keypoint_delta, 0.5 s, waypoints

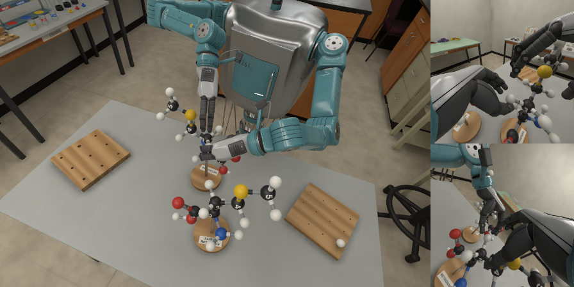R 4 446 469, 0 98 -21, -11 -21 -97, 88, tips 15 -4 125, 24 98 125, 6 98 125. L 17 501 406, -37 72 59, 84 -2 54, 34, tips 15 -22 125, 24 -71 126, 6 -71 126. Base. Camera 779, 4 77 64, 100 -5 0

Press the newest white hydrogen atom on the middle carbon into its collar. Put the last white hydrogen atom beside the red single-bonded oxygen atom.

R500530506485506484515485478t500500500i501500500m500500500 L567476519508535460505529449t500500500i500500500m500500500 B500500500
